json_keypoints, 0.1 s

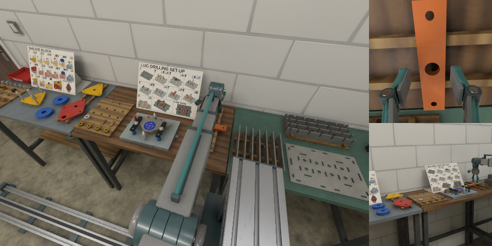R 37 -635 62, 0 1 -100, -2 -100 -1, 54. Base. Camera -22 93 786, 20 -67 -72, -96 -29 0
{"arm": {"points": [36.7, -635.7, 182.3, 37.6, -598.0, 62.5, 36.0, -672.0, 62.1]}, "base": [0.0, 0.0, 0.000]}

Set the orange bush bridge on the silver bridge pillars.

{"arm": {"points": [35.1, -637.3, 179.7, 35.2, -599.9, 59.8, 33.9, -673.8, 59.5]}}
